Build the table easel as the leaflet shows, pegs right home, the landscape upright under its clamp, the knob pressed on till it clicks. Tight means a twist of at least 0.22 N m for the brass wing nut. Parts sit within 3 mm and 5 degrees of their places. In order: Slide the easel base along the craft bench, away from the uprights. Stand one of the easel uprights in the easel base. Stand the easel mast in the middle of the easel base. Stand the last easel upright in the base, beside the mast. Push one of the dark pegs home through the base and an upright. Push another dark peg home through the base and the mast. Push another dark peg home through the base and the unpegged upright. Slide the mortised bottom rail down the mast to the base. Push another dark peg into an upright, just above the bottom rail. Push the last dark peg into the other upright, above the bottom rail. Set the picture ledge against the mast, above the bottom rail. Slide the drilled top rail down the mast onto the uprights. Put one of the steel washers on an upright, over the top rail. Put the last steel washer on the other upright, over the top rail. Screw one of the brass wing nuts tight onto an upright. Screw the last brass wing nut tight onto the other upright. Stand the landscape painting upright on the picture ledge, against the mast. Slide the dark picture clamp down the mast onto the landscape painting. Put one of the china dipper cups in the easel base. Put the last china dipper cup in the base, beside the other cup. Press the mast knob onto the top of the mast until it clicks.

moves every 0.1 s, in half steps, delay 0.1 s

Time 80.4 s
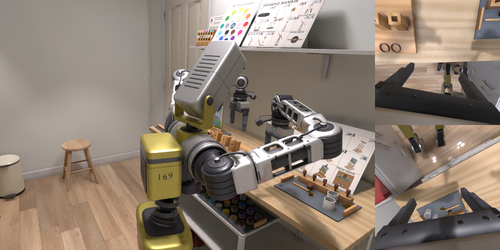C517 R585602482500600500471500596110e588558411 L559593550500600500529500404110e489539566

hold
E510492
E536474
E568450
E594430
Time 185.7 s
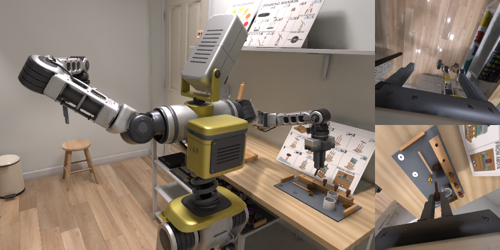C517 R635618490511599497598490519014e599578551 L393574494500600500584500554110e397521422

R473498426538534500500
R477498427538534497500
R480500430537536496500
R481502431536538493500
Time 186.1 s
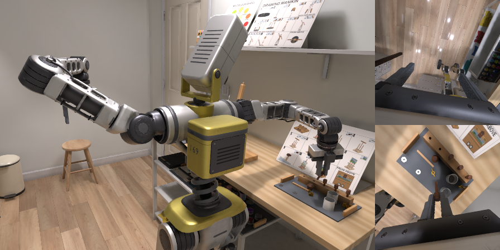C517 R630618474515596524599487490014e618561529 L393574494500600500584500554110e397521422

R481504431539540490500
R483508430541546488500
R487512428541550488500
R493518434540554485500
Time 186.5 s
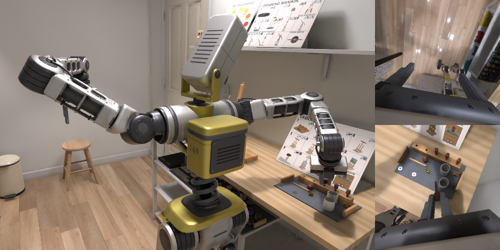C517 R626620458534583544588488455014e625551497 L393574494500600500584500554110e397521422

R495524441539556484500
R501526455531550487500
R504524471522540491500
R504516487510522495500
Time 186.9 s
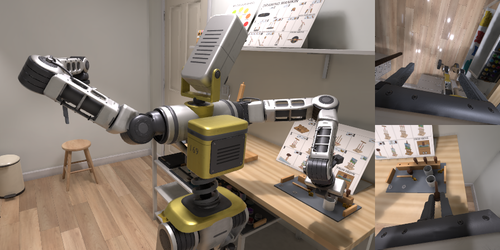C517 R626625447559566546563497423014e622552476 L393574494500600500584500554110e397521422

R501506496501508499500
hold
hold
B502500500
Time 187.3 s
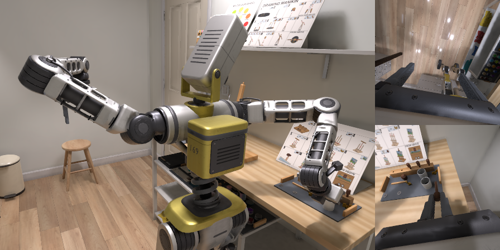C517 R626626446563564544558498419014e622553475 L393574494500600500584500554110e397521422

B506500500
B513500500
B520500500
B526500500
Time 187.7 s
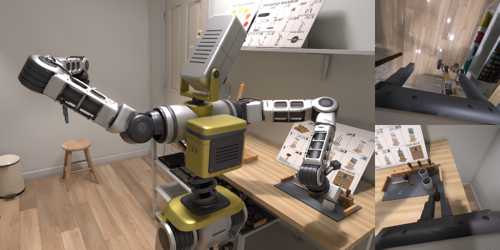C517 R624626449563564544558498419014e619553479 L391574497500600500584500554110e394521426

B532500500
B539500500
B545500500
B549500500
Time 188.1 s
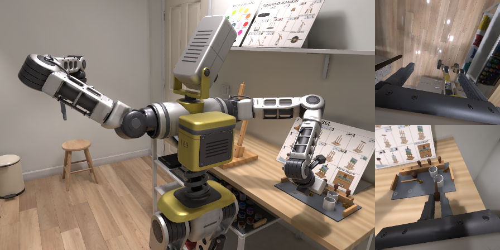C517 R616626462563564544558498419014e610553493 L383574510500600500584500554110e385521440

B554500499
B558500499
B562500500
B565500500
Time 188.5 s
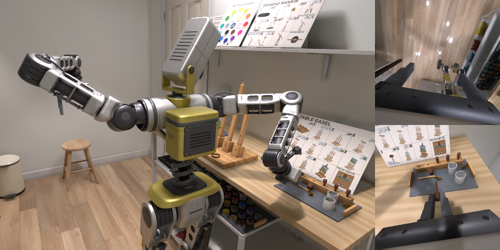C517 R602626482563564544558498419014e596553514 L370574531500600500584500554110e372521462

B568500500
B569500500
B571500500
B571500500
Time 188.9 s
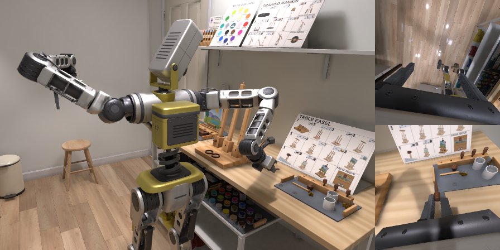C517 R586626508563564544558498419014e580553540 L354574556500600500584500554110e355521488

B571500500
B571500499
B570500499
B568500500
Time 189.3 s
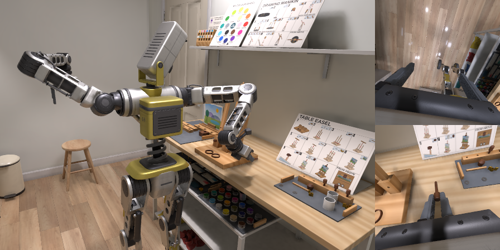C517 R569626534563564544558498418014e563553566 L337574583500600500584500554110e338521514

B565500500
B562500500
B558500500
B554500500
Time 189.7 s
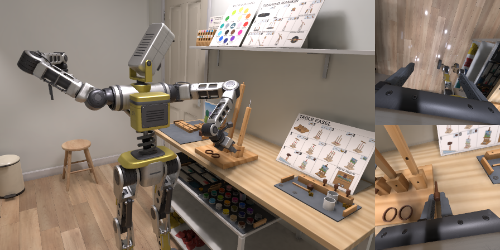C517 R554626558564564544558498418014e548553590 L321574607500600500584500554110e323521538

B550500500
B545500500
B539500500
B532500500
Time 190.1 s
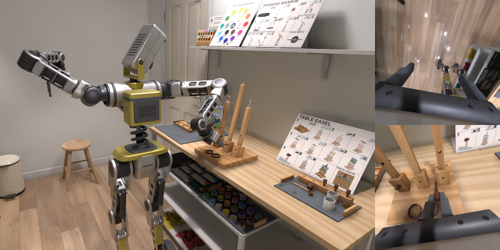C517 R542626577564564543558498418014e538553607 L310574625500600500584500554110e313521555

R501500499 B526500500
B520500500
B514500500
B507500500
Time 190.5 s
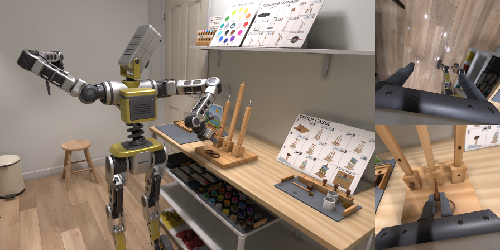C517 R537626586564564544558498418014e533553615 L304574634500600500584500554110e308521563

hold
hold
hold
hold
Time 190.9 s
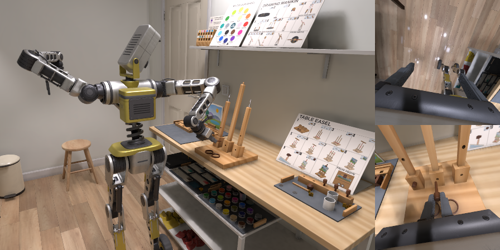C517 R536626586563564544558498419014e532553615 L304574635500600500584500554110e307521563

hold
hold
R509516502504506498500
R516532506506512497500e501526499
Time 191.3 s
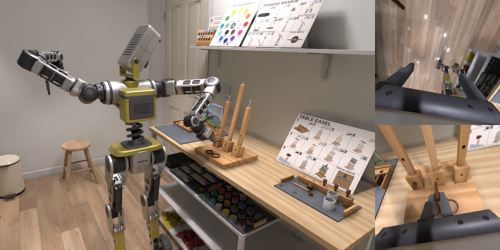C517 R537626586564564543557498418014e532553615 L304574635500600500584500554110e307521563

R519532509504508498500e506532511
R518524513e506524517
R512514508
R503504503
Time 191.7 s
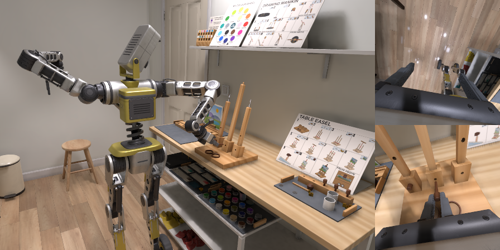C517 R540633588566562542554500416014e533558617 L304574635500600500584500554110e307521563

hold
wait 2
R501500501
R506500503501500499500
R507500504
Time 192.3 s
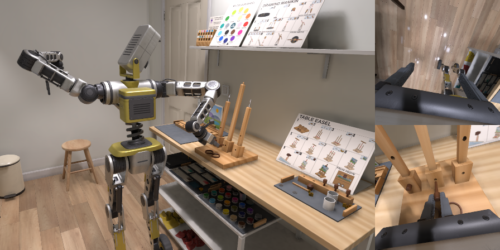C517 R541633589566562542554500416014e533558618 L304574635500600500584500554110e307521563

R509500505
R509502505
R506504505
R504504504
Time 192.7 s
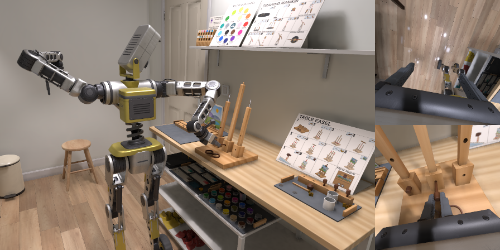C517 R543633590567561542554500416014e534558619 L304574635500600500584500554110e307521563

R503504503
R503504503
R506504503
R507502504
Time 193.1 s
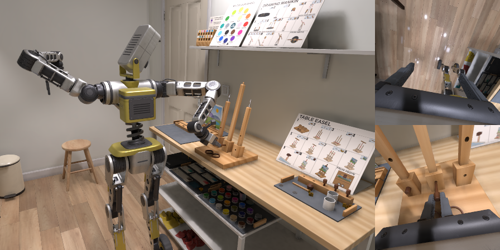C517 R543634590567561542554500416014e534559619 L304574635500600500584500554110e307521563

R509502505
R510502507
R510500507
R509500505
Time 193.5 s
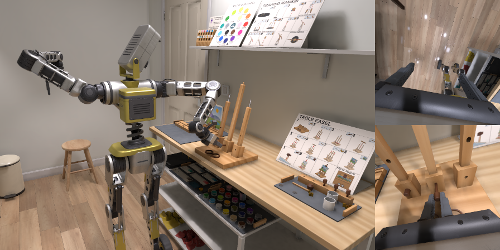C517 R545634592567561543554500416014e534559621 L304574635500600500584500554110e307521563

R509502505
R510502507
R510502507
R509502505
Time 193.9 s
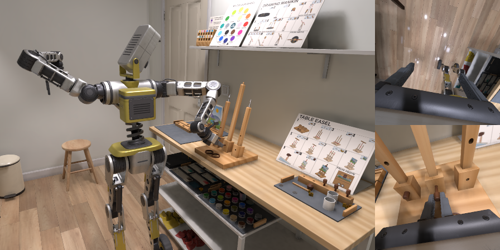C517 R547635593567561542554500416014e535559623 L304574635500600500584500554110e307521563

R509502505
R510502507
R510502507
R509502505
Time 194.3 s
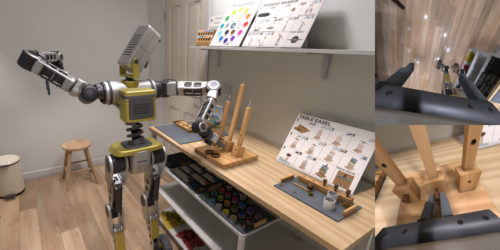C517 R550635594567561542554500416014e535559625 L304574635500600500584500554110e307521563

R509502505
R510502507
R510502507
R509502505
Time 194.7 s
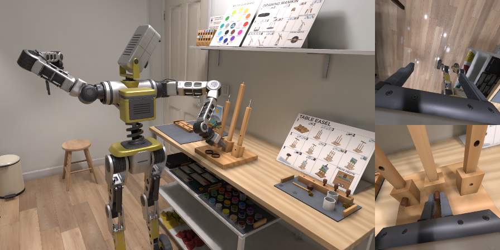C517 R552636595567561542554500416014e535559627 L304574635500600500584500554110e307521563

R507502504
R504500504
hold
hold
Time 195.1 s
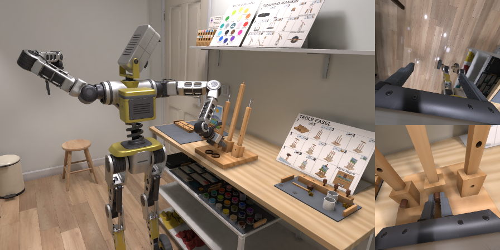C517 R552636596566562542554500416014e535559627 L304574635500600500584500554110e307521563

R500500500500500500500
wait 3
R501500501500500500510
hold
hold
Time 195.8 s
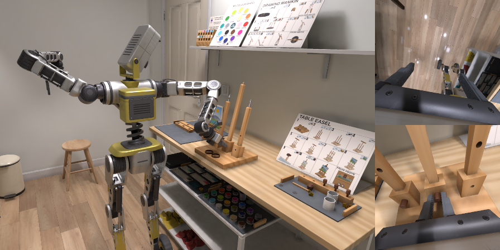C517 R552636596566562542554500416024e535559627 L304574635500600500584500554110e307521563

hold
R497498497
R487492491
R475484480500496500500
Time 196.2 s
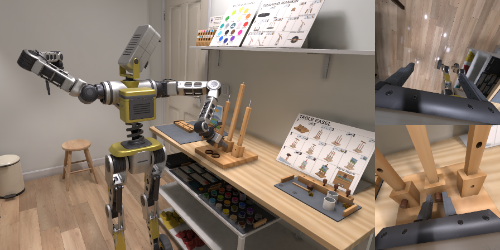C517 R551635595566562542553500416024e535559627 L304574635500600500584500554110e307521563

R464472459496480499500
R460466442489462498503
R472478442477444501500
R486494450470434503500
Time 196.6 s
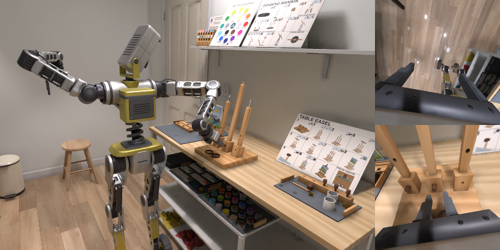C517 R544629584554566552574493433027e533559616 L304574635500600500584500554110e307521563

R504504460463432502500
R515510468462438498500e500504500
R525512479464448495500
R523508483473462494500
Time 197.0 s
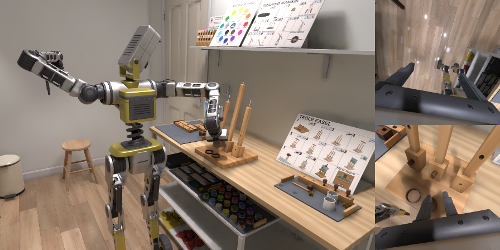C517 R547631577530580552595479478027e533560616 L304574635500600500584500554110e308522563

R515504492484480496500
R504502498496494499500
hold
R500500500
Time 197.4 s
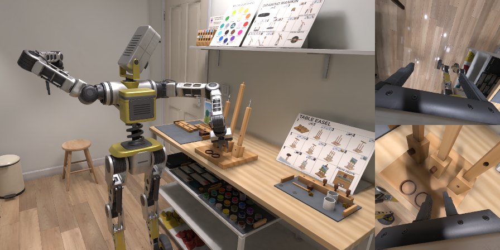C517 R548631576526583549597477488027e533561617 L304574635500600500584500554110e308521563

B499500500
B494500500
B484500500
B473500500
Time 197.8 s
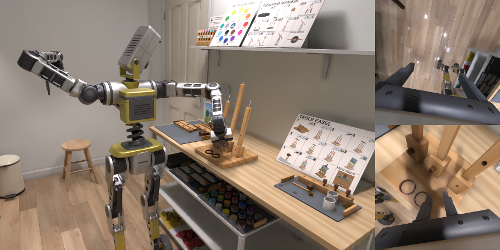C517 R550631574526583549597477488027e535561614 L305574633500600500584500554110e309521560

B463500499
B454500499
B447500500
B441500500
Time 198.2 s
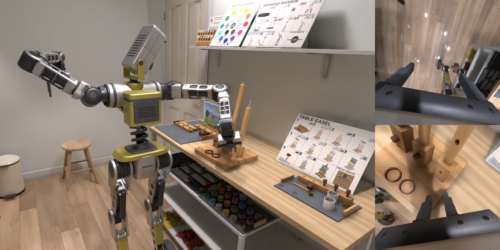C517 R560631557526583549597477488027e545561598 L316574617500600500584500554110e320521544

B437500499
B434500499
B434500500
B435500500
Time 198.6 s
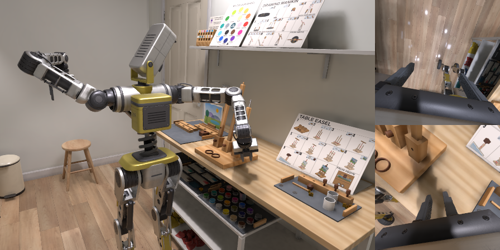C517 R576632533526583549597477488027e561561573 L331574592500600500585500553110e335521520

B438500499
B442500499
B448500500
B456500500
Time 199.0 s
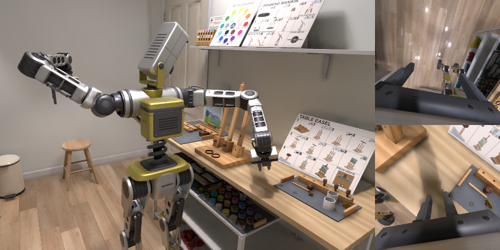C517 R589632510526583549597477488027e574561551 L345574570500600500585500553110e349521498

B465500499
B475500499
B485500500
hold
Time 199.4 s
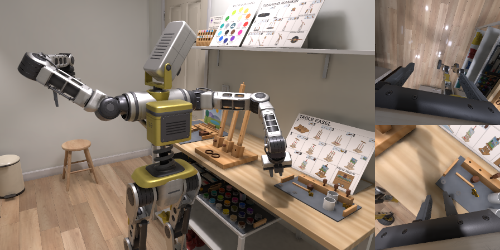C517 R596632500526583549597477487027e581561541 L352574560500600500585500553110e355521488

hold
R514504496487482496500 B500500500
R533508490475464491500
R552512487467452486500
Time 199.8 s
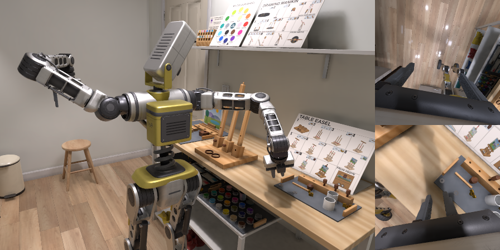C517 R599632499523586545596473503027e581561542 L351574560500600500585500553110e355521488

R560512490459446482500
R570506493458444481500
R579502493456444480500
R586502497458446478500
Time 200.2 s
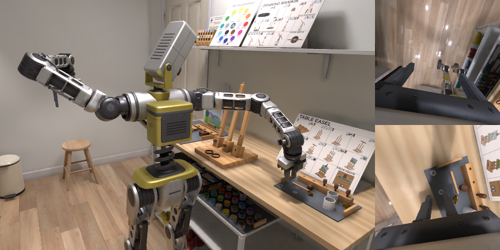C517 R614634497520595525581469550027e583563550 L352574560500600500585500553110e355521488

R591498504456446477500
R595490508456448477500
R598486510455450478500
R594486515458454478500e502500534
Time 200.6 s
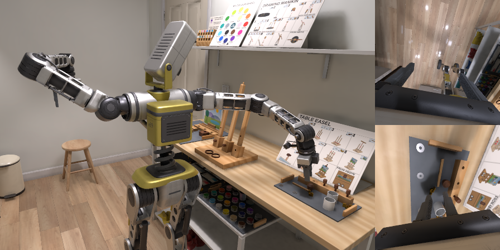C517 R635632498530595504548481586027e584564558 L352574560500600500585500553110e355521488

R586488518461460481500e501500528
R569494516468470485500
R547502513480480490500
R524504506490490493500
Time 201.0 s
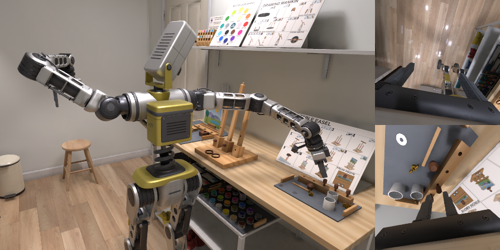C517 R651631502542590491524499597027e584565562 L352574560500600500585500553110e355521488

R507502501
hold
hold
hold
R501514499
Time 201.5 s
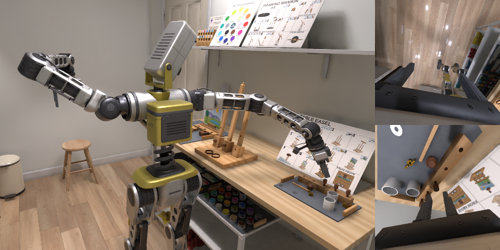C517 R652631502543590490523500597027e584565562 L352574560500600500585500553110e355521488

R501528499
R500532497
R500528497
R500520500
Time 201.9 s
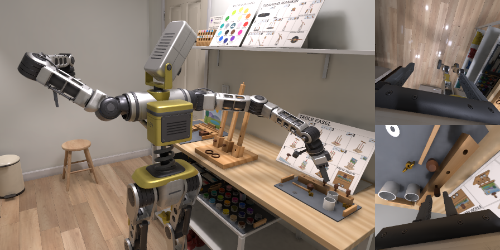C517 R652638502543590490523500597027e584568560 L352574560500600500585500553110e355521488

R499514501
R500506500
hold
hold
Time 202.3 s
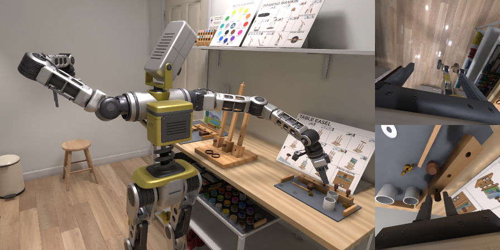C517 R652639502543590490523500597027e584568560 L352574560500600500585500553110e355521488

R500500500500500500473
hold
hold
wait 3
R500490500
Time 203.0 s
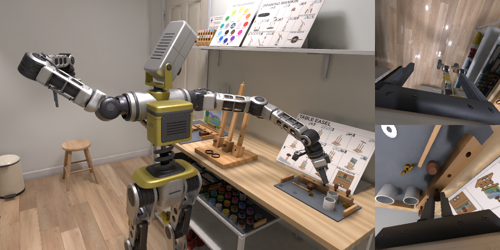C517 R652639502543590490523500597014e584568560 L352574560500600500585500553110e355521488

R500478500
R500468500
R500466500
R500468500
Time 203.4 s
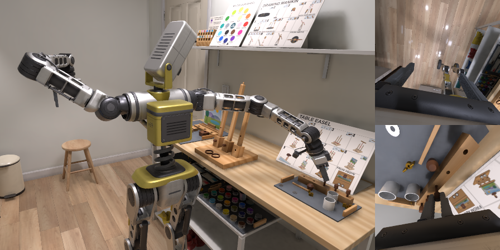C517 R652634502543590490523500597014e584566562 L352574560500600500585500553110e355521488

R491468498504502501500
R451464480521518500500
R409458464540536498500
R389466459549544496500e499470472
